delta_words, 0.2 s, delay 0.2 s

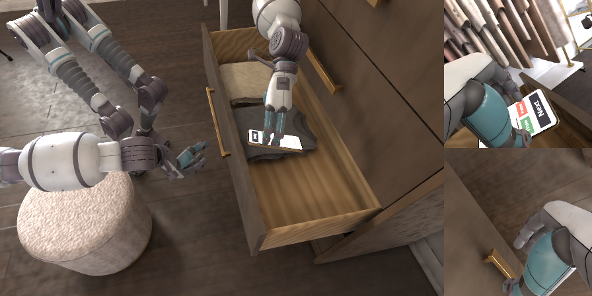R -68 696 463, 72 24 65, -23 97 -10, 56, tips 21 20 153, 30 96 155, 6 96 154. L 129 569 446, -10 93 -36, 7 37 93, 53, tips 19 -21 153, 30 -92 154, 6 -96 155. Camera 1231, -1 82 57, 100 1 0

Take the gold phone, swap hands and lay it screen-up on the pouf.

R left 24 up 19 near 39 tipnear 2 ccw 7 tipleft 2 open 1t500500500i500500500m500500500 L left 53 up 74 away 44 tipnear 11 cw 10 tipleft 2 close 15t505465491i499521495m500512497
